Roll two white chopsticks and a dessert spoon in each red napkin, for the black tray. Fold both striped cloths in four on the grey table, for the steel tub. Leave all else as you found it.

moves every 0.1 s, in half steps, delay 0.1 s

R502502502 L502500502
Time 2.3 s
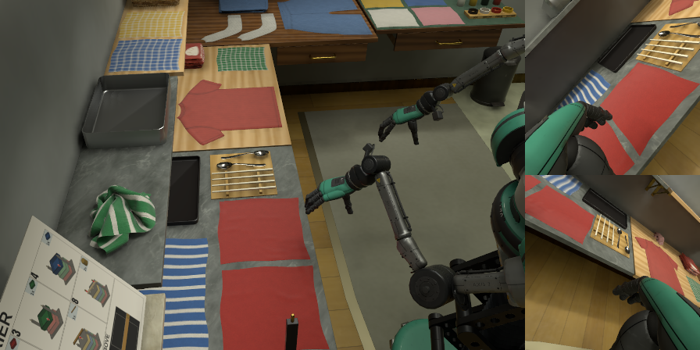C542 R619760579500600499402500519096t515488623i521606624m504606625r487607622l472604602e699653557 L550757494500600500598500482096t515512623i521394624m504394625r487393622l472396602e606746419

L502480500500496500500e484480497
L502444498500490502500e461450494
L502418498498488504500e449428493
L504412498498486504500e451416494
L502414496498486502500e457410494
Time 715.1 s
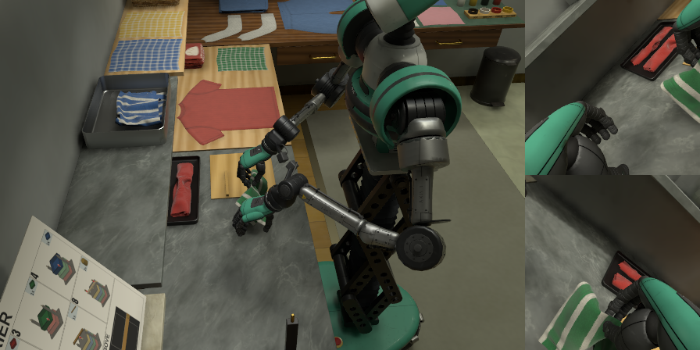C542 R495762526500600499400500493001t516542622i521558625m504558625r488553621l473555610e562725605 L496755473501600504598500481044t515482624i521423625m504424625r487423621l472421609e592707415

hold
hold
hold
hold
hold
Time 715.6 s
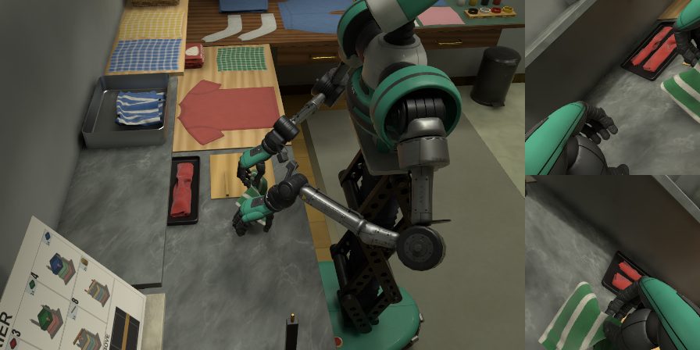C542 R495762526500600499400500493001t516542622i521558625m504558625r488553621l473555610e562725605 L496755473501600504598500481044t515482624i521423625m504424625r487423621l472421609e592707415

hold
hold
hold
hold
hold
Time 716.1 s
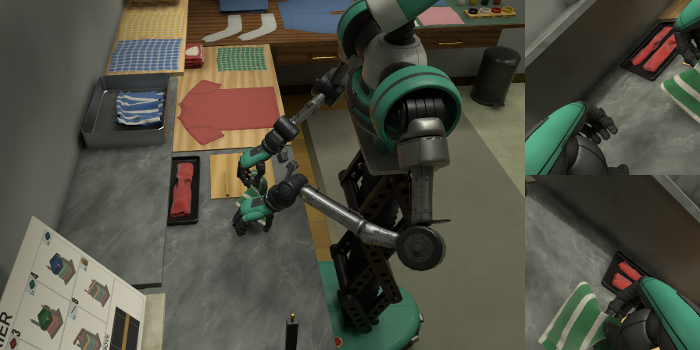C542 R495762526500600499400500493001t516542622i521558625m504558625r488553621l473555610e562725605 L496755473501600504598500481044t515482624i521423625m504424625r487423621l472421609e592707415

hold
hold
hold
hold
hold
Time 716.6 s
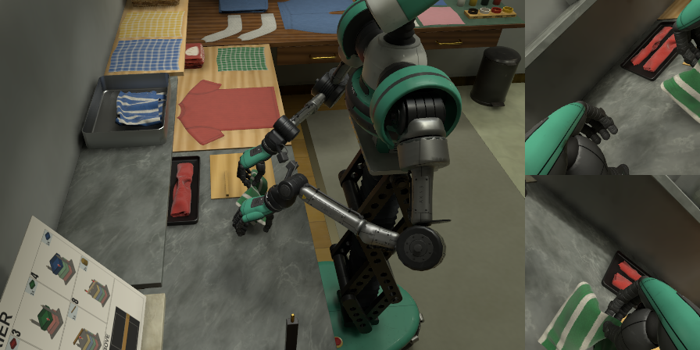C542 R495762526500600499400500493001t516542622i521558625m504558625r488553621l473555610e562725605 L496755473501600504598500481044t515482624i521423625m504424625r487423621l472421609e592707415

hold
hold
hold
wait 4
R493478507500500502500
R483454514500498504500
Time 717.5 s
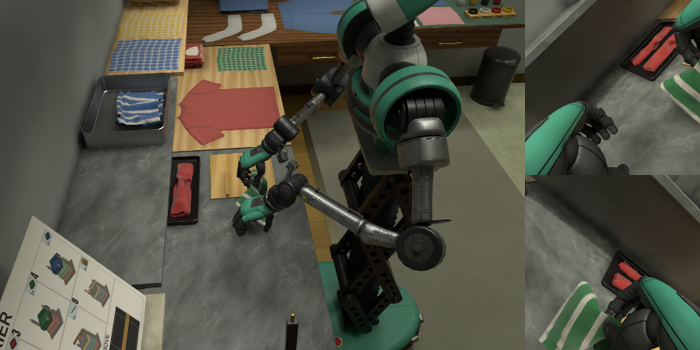C542 R494762526500600499400500493001t516542622i521558625m504558625r488553621l473555610e562725605 L496755473501600504598500481044t515482624i521423625m504424625r487423621l472421609e592707415

R479442516500498504500
R481444516
R481444514500498504500
R481444514
R479444516502498504500
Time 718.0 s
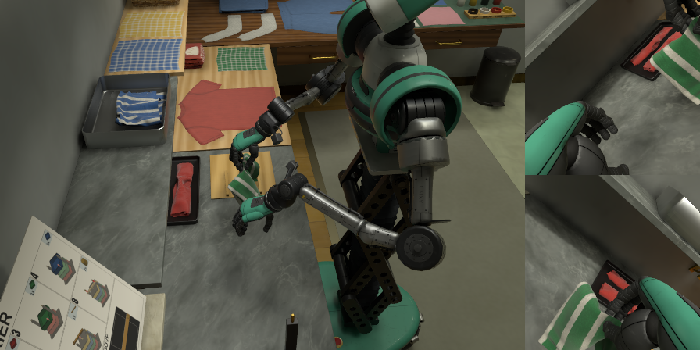C542 R488745530497600499400497492001t516542622i521558625m504558625r488553621l473555610e556722606 L496755473501600504598500481044t515482624i521423625m504424625r487423621l472421609e592707415

R479446516500500504500
R478446518500500504500
R478446520500500504500e462480499
R476444522
R476444520500500504500
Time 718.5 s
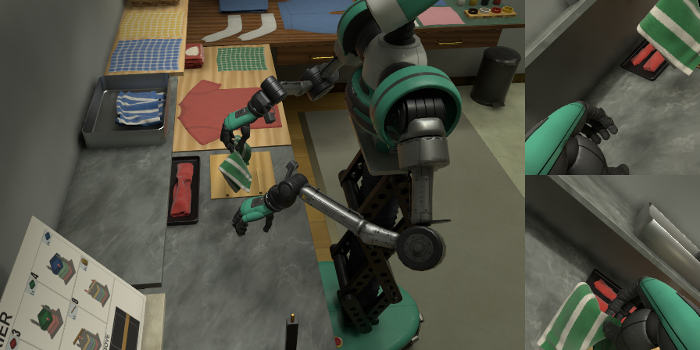C542 R482732535494600499401494491001t516542622i521559625m504558625r488553621l473555610e551719607 L496755473501600504598500481044t515482624i521423625m504424625r487423621l472421609e592707415

R476444520
R476444520500500502500
R476444522500500502500
R476444522498500504500
R476446522
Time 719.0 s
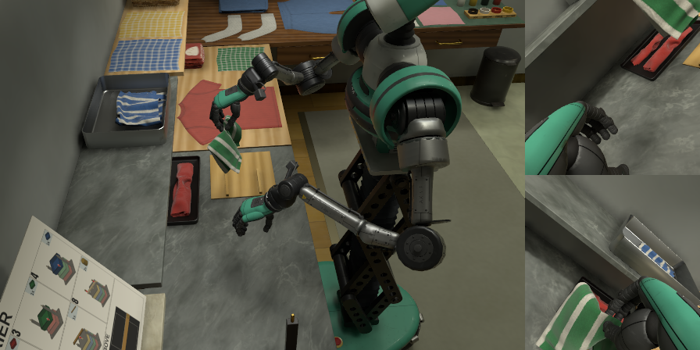C542 R474716540491600499401491491001t516542622i521559625m504558625r488553621l473555610e543715607 L496755473501600504598500481044t515482624i521423625m504424625r487423621l472421609e592707415

R476446522500500504500
R474448522
R472450525
R472450527
R472450527498500502500
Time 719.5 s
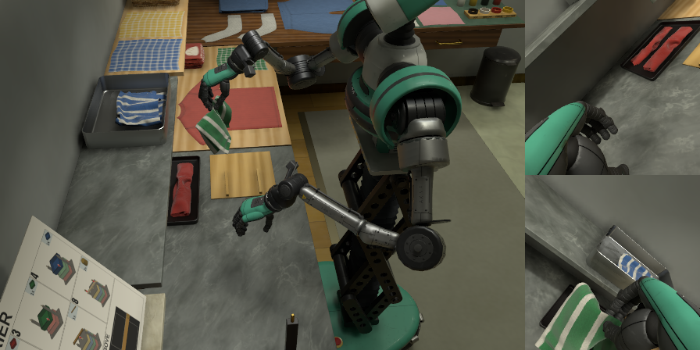C542 R465701547489599499401489491001t516542622i521559625m504558625r488553621l473555610e535707607 L496755473501600504598500481044t515482624i521423625m504424625r487423621l472421609e592707415

R472450527
R472452527500500502500
R472452527
R472452529500500502500
R470458529
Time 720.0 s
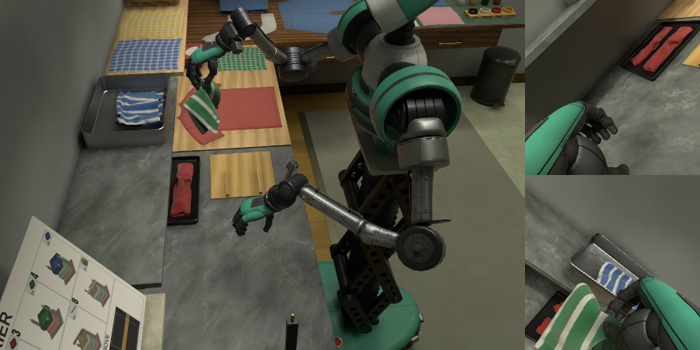C542 R458689554488599499401488491001t516542622i521559625m504558625r488553621l473555610e530702607 L496755473501600504598500481044t515482624i521423625m504424625r487423621l472421609e592707415

R469466531
R467472533
R469474531
R482484520
R497494506
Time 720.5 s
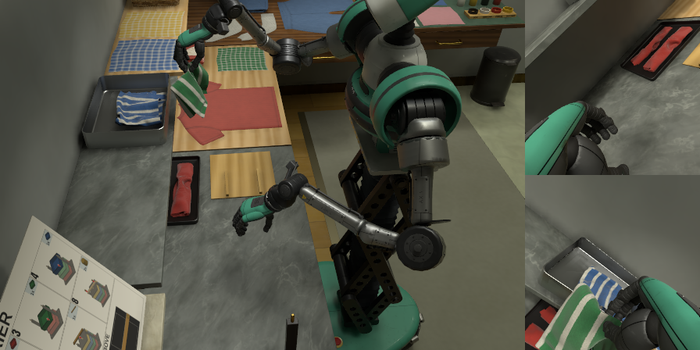C542 R448680561488599499401488491001t516542622i521559625m504558625r488553621l473555610e526695607 L496755473501600504598500481044t515482624i521423625m504424625r487423621l472421609e592707415

hold
hold
hold
hold
hold
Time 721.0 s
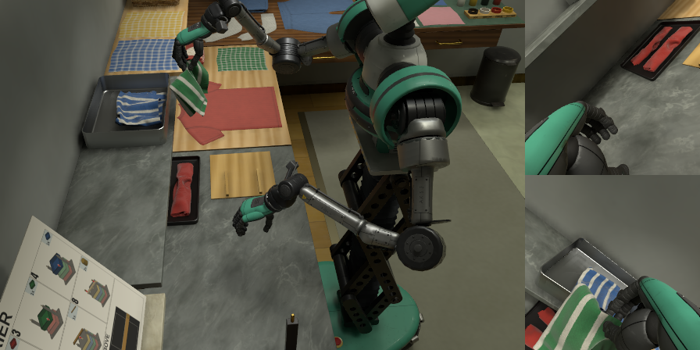C542 R448680562488599499401488491001t516542622i521559625m504558625r488553621l473555610e525694608 L496755473501600504598500481044t515482624i521423625m504424625r487423621l472421609e592707415

hold
hold
hold
hold
hold
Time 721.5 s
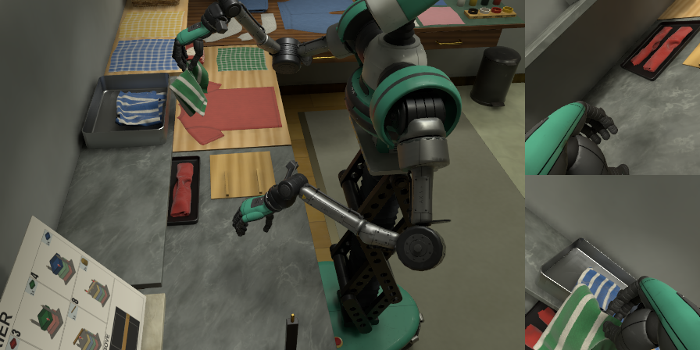C542 R448680562488599499401488491001t516542622i521559625m504558625r488553621l473555610e525694608 L496755473501600504598500481044t515482624i521423625m504424625r487423621l472421609e592707415

hold
hold
hold
hold
hold
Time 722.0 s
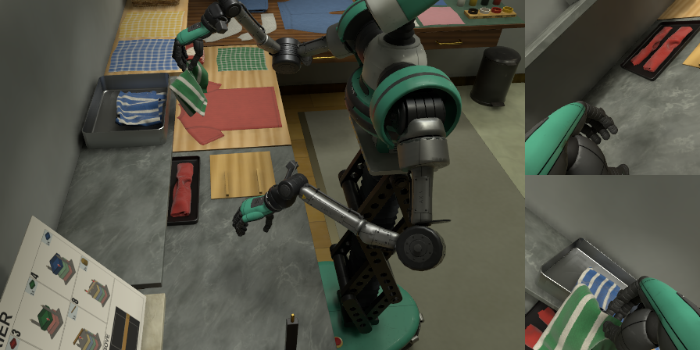C542 R448680562488599499401488491001t516542622i521559625m504558625r488553621l473555610e525694608 L496755473501600504598500481044t515482624i521423625m504424625r487423621l472421609e592707415

hold
hold
hold
hold
R490504501
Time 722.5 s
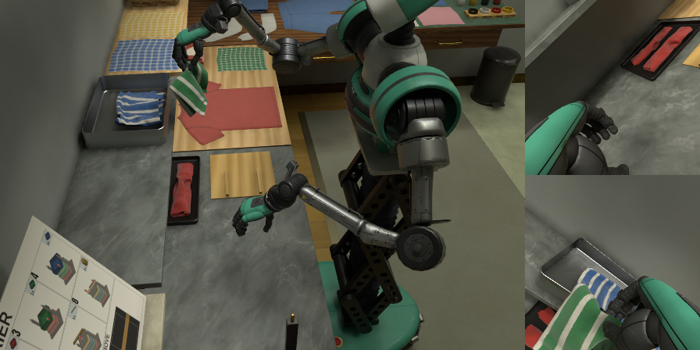C542 R448680562488599499401488491001t516542622i521559625m504558625r488553621l473555610e525694608 L496755473501600504598500481044t515482624i521423625m504424625r487423621l472421609e592707415

R478506500
R472506499500500498500
R472506499
R472506501
R474506500500500500500
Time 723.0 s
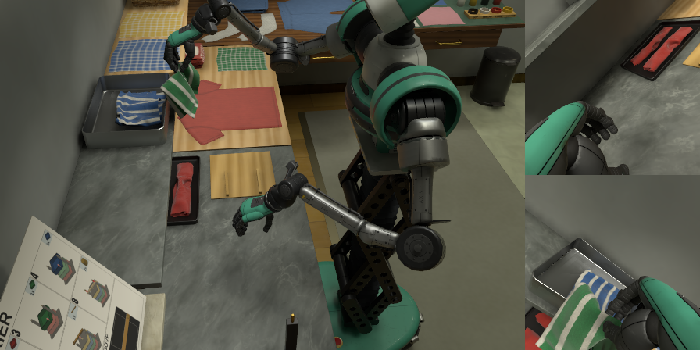C542 R441682561489599499401489491001t516542622i521559625m504558625r488553621l473555610e523692606 L496755473501600504598500481044t515482624i521423625m504424625r487423621l472421609e592707415

R474506500
R474508500500500498500
R472506499
R474506498
R474506500
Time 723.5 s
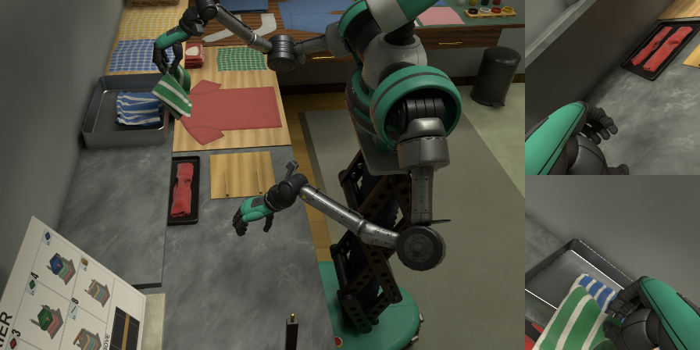C542 R433683561491600499401491491001t516542622i521559625m504558625r488553621l473555610e521689603 L496755473501600504598500481044t515482624i521423625m504424625r487423621l472421609e592707415

R474506500500502500500
R476508498
R478510498498500500500
R478512498
R478512498
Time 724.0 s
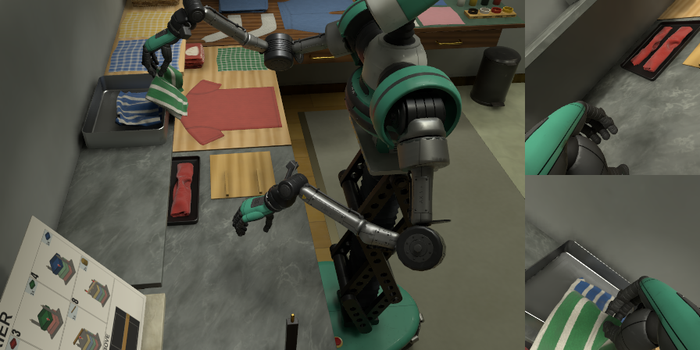C542 R424686561492600499401491491001t516542622i521559625m504558625r488553621l473555610e518686599 L496755473501600504598500481044t515482624i521423625m504424625r487423621l472421609e592707415

R478512498
R478512498
R480512498
R480510500
R480510500
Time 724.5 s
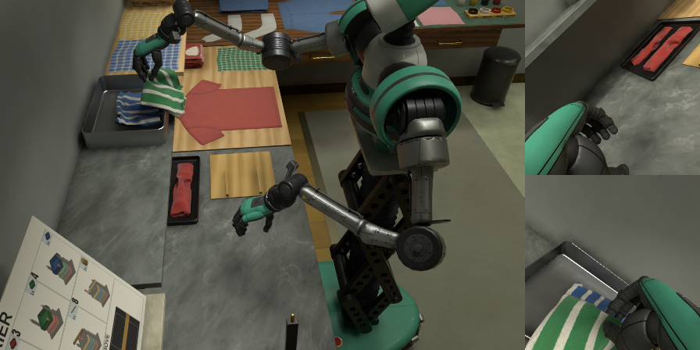C542 R418688560491600499401491491001t516542622i521559625m504558625r488553621l473555610e517684596 L496755473501600504598500481044t515482624i521423625m504424625r487423621l472421609e592707415

R480512498
R480512498500500500500
R482512500
R492508499
hold
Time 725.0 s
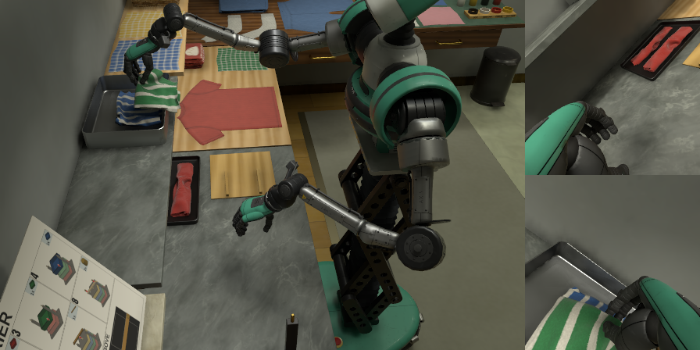C542 R411691560492600499401492491001t516542622i521559625m504558625r488553621l473555610e515680592 L496755473501600504598500481044t515482624i521423625m504424625r487423621l472421609e592707415

hold
R506500501
hold
hold
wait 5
R506504499502494498500
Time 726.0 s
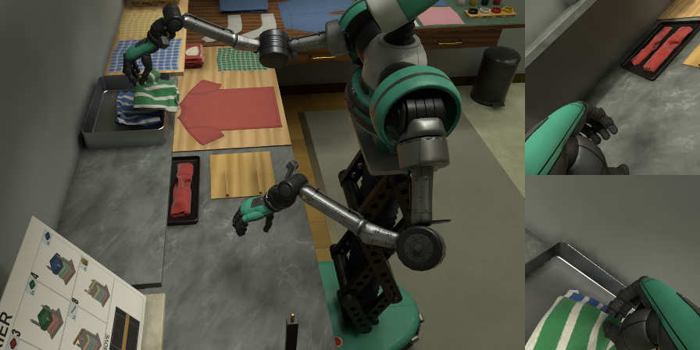C542 R411691560492600499401491491001t516542622i521559625m504558625r488553621l473555610e515680592 L496755473501600504598500481044t515482624i521423625m504424625r487423621l472421609e592707415

R504506498504488496500
R502506498504486496500
R504506498504486496500
R506506497504486496500
R506506497504486496500
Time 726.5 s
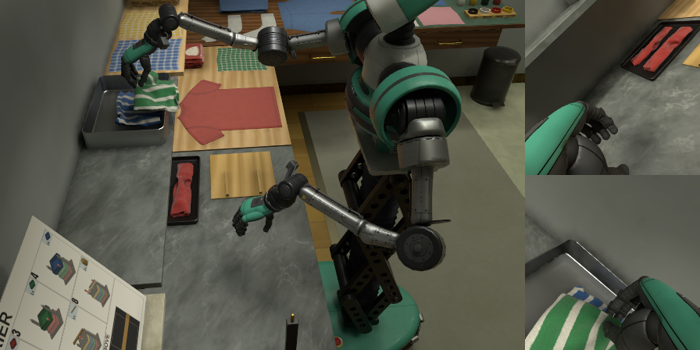C542 R410692559496600502402496480001t516542622i521559625m504558625r488553621l473555610e514677590 L496755473501600504598500481044t515482624i521423625m504424625r487423621l472421609e592707415

R506506497504486496500
R506506497504486496500
R506508499503486494500
R508506497503486494500
R510506497504486496500
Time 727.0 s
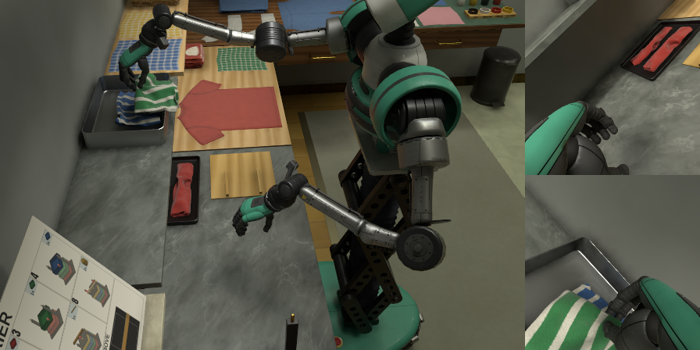C542 R409694558501600506406503466001t516542622i521559625m504558625r488553621l473555610e512670586 L496755473501600504598500481044t515482624i521423625m504424625r487423621l472421609e592707415

R514506499504488496500
R516504499504492498500
hold
hold
hold
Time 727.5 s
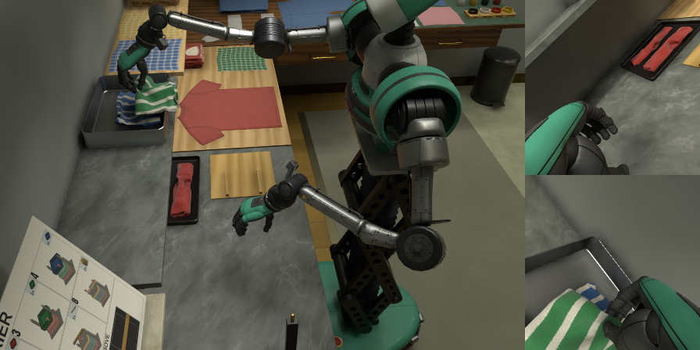C542 R409695558503600509408506461001t516542622i521559625m504558625r488553621l473555610e511667584 L496755473501600504598500481044t515482624i521423625m504424625r487423621l472421609e592707415

hold
hold
R514502505
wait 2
R518500500
hold
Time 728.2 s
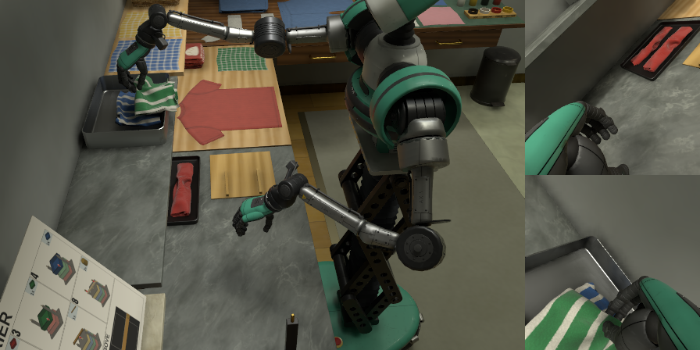C542 R408695558503600509408506461001t516542622i521559625m504558625r488553621l473555610e511667584 L496755473501600504598500481044t515482624i521423625m504424625r487423621l472421609e592707415

hold
hold
hold
R522494504498502500500
R529486505498504500500
R531482505498504498500
